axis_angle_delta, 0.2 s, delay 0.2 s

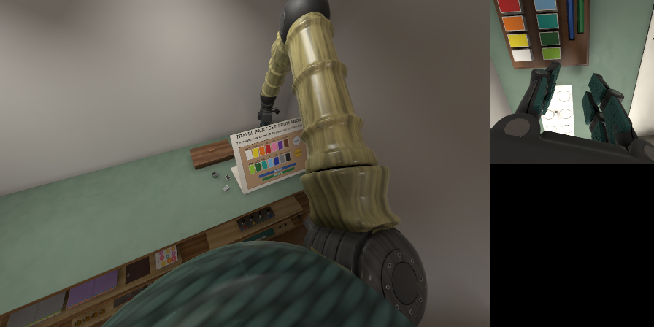R 769 -621 82, 0 0 -100, -87 49 0, 44. Base. Head -33 48. Camera 116 -45 726, 56 -37 -74, -55 -83 0

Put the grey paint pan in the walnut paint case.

position: -0.3 11.2 0.7; rotation: 0.01 0.02 -1.00 20.1
